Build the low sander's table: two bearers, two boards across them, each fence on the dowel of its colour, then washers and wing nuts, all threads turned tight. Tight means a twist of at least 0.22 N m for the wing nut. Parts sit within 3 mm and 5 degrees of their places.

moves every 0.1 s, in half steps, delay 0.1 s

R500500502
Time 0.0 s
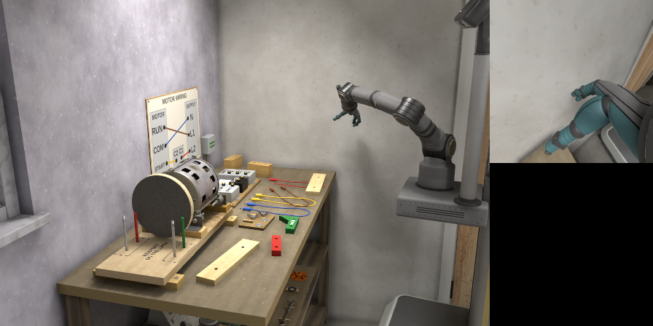C515 R608590761461567564592527528081t513490603i518589604m503590605e642564655

R500496502
R500484502e500484500
R500466502e500466500
R500448502e500450500
R500436502e500444502
R500436502e500444502
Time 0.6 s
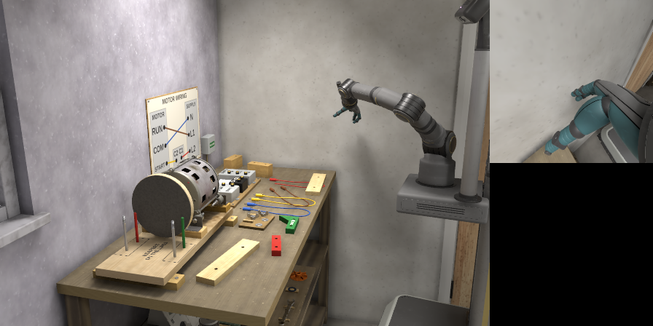C515 R608584761461567564592527528081t513490603i518589604m503590605e642557655

R500444502e500446502
R500450502e500448500
R500450502e500448500
R500448502e500448500
R500452502e500450500
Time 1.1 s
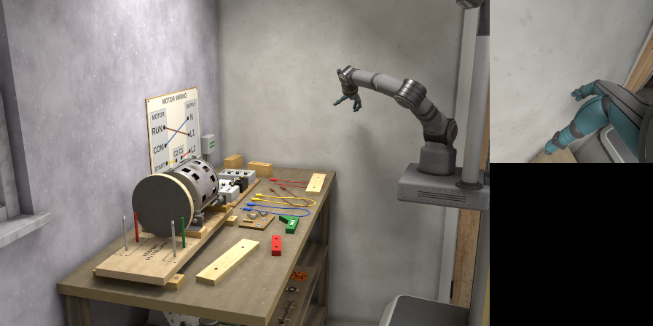C515 R608571761461567564592527528081t513490603i518589604m503590605e642546655

R500466502e498456498
hold
hold
hold
hold
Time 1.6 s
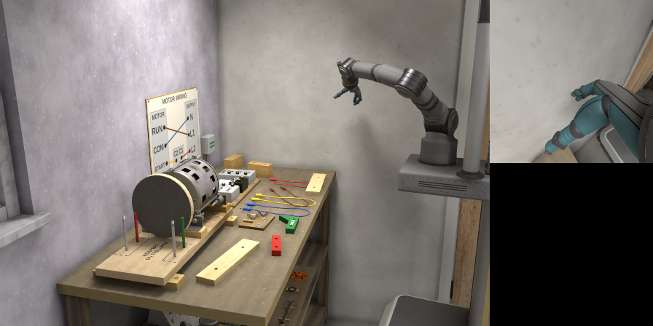C515 R608566761461567564592527528081t513490603i518589604m503590605e642540655

hold
hold
E486497
E459492
E425486
E396481
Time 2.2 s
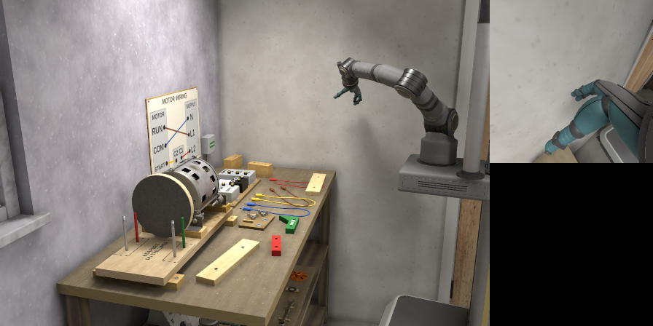C515 R608566761461567564592527528081t513490603i518589604m503590605e642540655

E380478
E384479
E405483
E440489
hold
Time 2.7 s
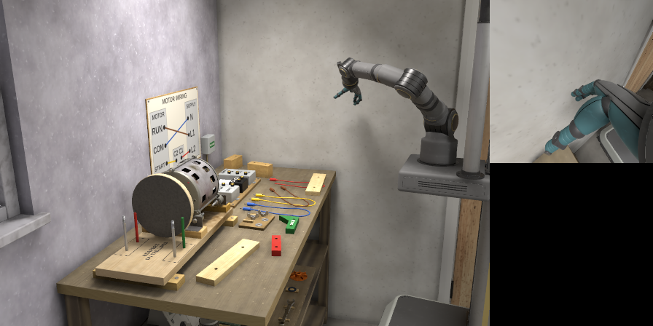C515 R608566761461567564592527528081t513490603i518589604m503590605e642540655

hold
hold
hold
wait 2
B501500500
B507503503
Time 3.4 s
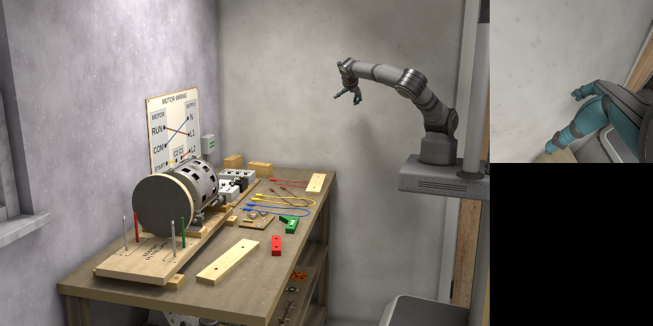C515 R608566761461567564592527528081t513490603i518589604m503590605e642540655

B518509508
B530517514
B541523519
R494500500 B549526523
B554528525
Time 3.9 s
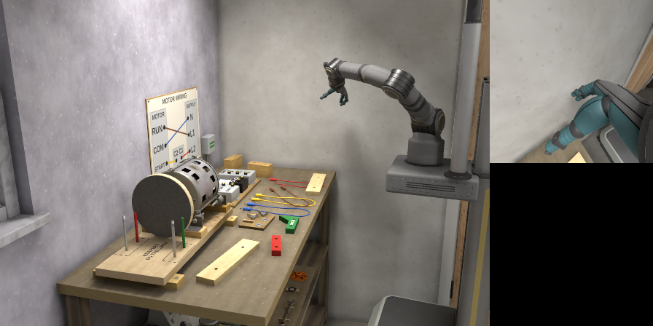C515 R585566755458567561590527533081t513490603i518589604m503590605e624540652

B555529525
B552528524
B546525522
B537520518
B526514512
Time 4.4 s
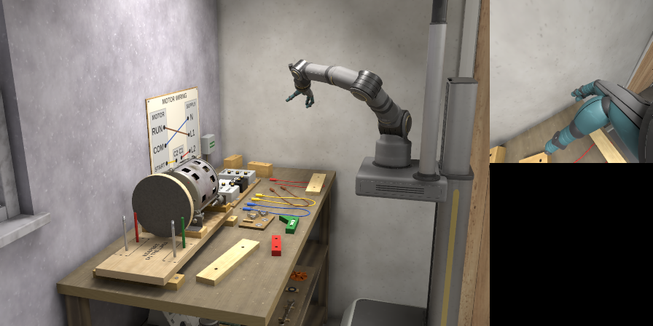C515 R549566744453567558587526541081t513490603i518589604m503590605e598540644

B513507506
hold
hold
hold
hold
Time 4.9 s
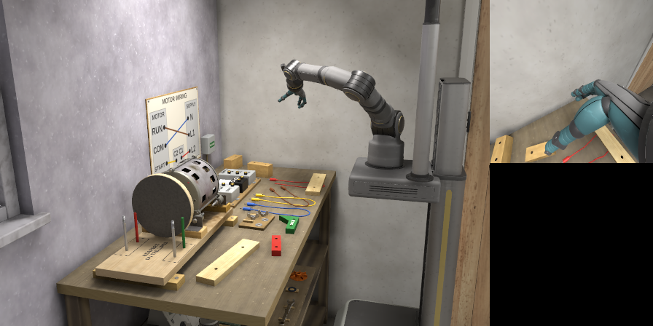C515 R546566743452567557587527542081t513490603i518589604m503590605e594540643

hold
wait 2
R499496501500498500500
R495484497501494501500
R489464494500486503500
R482442486501476504500
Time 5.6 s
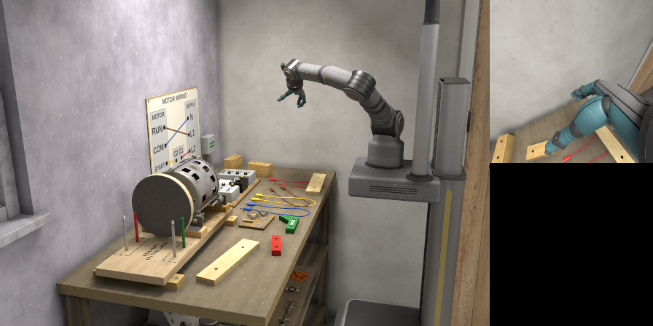C515 R545563742450566556585527545081t513490603i518589604m503590605e596539643

R481418482504466507500e552456504
R483396481505458509500e569446511
R488382487505450509500e579438523
R497374497507446507500e587434537
R504376513508442506500e592434555
